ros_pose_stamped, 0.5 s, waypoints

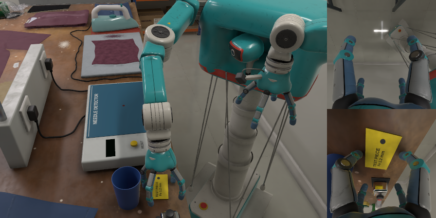R 625 -2 29, 22 26 -94, -11 97 24, 101, tips 0 -59 124, 55 0 124, 0 56 124, -57 0 124. L 378 148 219, 0 0 -100, 0 -100 0, 126, tips 0 73 123, 73 0 123, 0 -73 123, -73 0 123. Camera 1016 271 672, -65 -46 -61, -59 81 2
right_pose: {position: {x: 0.6254, y: -0.0016, z: 0.0285}, orientation: {x: -0.040, y: 0.984, z: 0.126, w: 0.116}}
right_gripper: {position: 0.1008}
right_thumb: {thumb_x: 0.0000, thumb_y: -0.0587, thumb_z: 0.1239}
right_index: {index_x: 0.0551, index_y: 0.0000, index_z: 0.1240}
right_middle: {middle_x: 0.0000, middle_y: 0.0556, middle_z: 0.1240}
right_ring: {ring_x: -0.0573, ring_y: 0.0000, ring_z: 0.1243}
left_pose: {position: {x: 0.3782, y: 0.1484, z: 0.2192}, orientation: {x: 1.000, y: 0.000, z: -0.001, w: 0.000}}
left_gripper: {position: 0.1261}
left_thumb: {thumb_x: 0.0000, thumb_y: 0.0727, thumb_z: 0.1231}
left_index: {index_x: 0.0728, index_y: 0.0000, index_z: 0.1231}
left_middle: {middle_x: 0.0000, middle_y: -0.0728, middle_z: 0.1231}
left_ring: {ring_x: -0.0728, ring_y: 0.0000, ring_z: 0.1231}

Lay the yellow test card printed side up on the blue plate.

right_pose: {position: {x: 0.6239, y: -0.0025, z: 0.0272}, orientation: {x: -0.040, y: 0.985, z: 0.123, w: 0.112}}
right_gripper: {position: 0.1079}
right_thumb: {thumb_x: 0.0000, thumb_y: -0.0602, thumb_z: 0.1235}
right_index: {index_x: 0.0610, index_y: 0.0000, index_z: 0.1229}
right_middle: {middle_x: 0.0000, middle_y: 0.0605, middle_z: 0.1230}
right_ring: {ring_x: -0.0600, ring_y: 0.0000, ring_z: 0.1235}
left_pose: {position: {x: 0.3784, y: 0.1481, z: 0.2196}, orientation: {x: 1.000, y: 0.000, z: -0.001, w: 0.000}}
